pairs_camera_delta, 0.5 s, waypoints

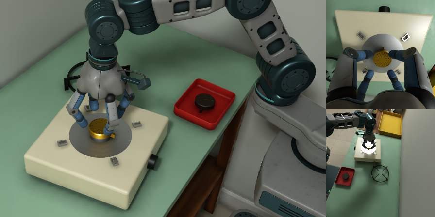R -145 19 1115, -11 73 67, -89 23 -40, 65, tips 0 -42 158, 42 0 158, 0 42 157, -42 0 157. Camera 912, 10 -73 -67

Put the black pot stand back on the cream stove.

position x=-28 y=-103 z=+80 rotation rx=+2.6 ry=-15.1 rz=-14.3 grip=-42 thumb thumb_x=+0 thumb_y=+21 thumb_z=+0 index index_x=-20 index_y=+0 index_z=+0 middle middle_x=+0 middle_y=-20 middle_z=+0 ring ring_x=+21 ring_y=+0 ring_z=+1
